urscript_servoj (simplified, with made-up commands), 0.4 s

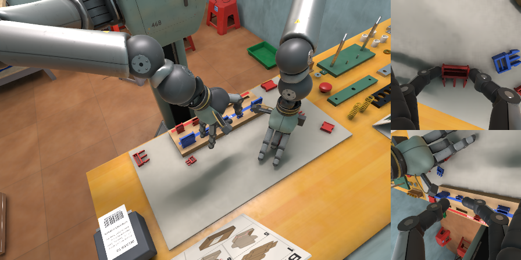R joints 115 38 -114 108 -39 25 -98, 530 -19 174, 1 58 -81, -1 -81 -58, 18, tips 0 -19 144, 23 101 131, 0 17 147, -23 103 129. L joints 104 18 -120 83 -67 16 96, 591 121 27, 0 1 -100, -52 85 1, 40, tips 0 29 145, 23 -100 132, 0 -29 147, -23 -98 133. Torso joints 656. Base. Camera 841 -244 646, -56 20 -80, 48 87 -12
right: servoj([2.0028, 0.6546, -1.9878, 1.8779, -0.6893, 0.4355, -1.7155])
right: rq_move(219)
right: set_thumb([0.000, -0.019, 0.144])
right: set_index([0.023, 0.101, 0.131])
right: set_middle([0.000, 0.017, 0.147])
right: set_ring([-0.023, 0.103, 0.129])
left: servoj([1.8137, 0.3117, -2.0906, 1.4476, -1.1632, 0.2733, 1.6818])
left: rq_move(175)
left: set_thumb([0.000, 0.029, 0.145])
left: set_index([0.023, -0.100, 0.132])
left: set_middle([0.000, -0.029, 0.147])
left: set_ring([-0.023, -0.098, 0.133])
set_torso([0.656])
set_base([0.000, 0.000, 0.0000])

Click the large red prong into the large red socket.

right: servoj([2.0034, 0.6545, -1.9873, 1.8768, -0.6902, 0.4372, -1.7162])
right: rq_move(218)
right: set_thumb([0.000, -0.019, 0.145])
right: set_index([0.023, 0.103, 0.129])
left: servoj([1.8338, 0.3171, -2.0793, 1.4595, -1.1825, 0.2851, 1.6840])
left: rq_move(211)
left: set_thumb([0.000, 0.013, 0.141])
left: set_index([0.023, -0.093, 0.137])
left: set_middle([0.000, -0.006, 0.140])
left: set_ring([-0.023, -0.093, 0.137])
set_base([0.000, 0.000, 0.0002])
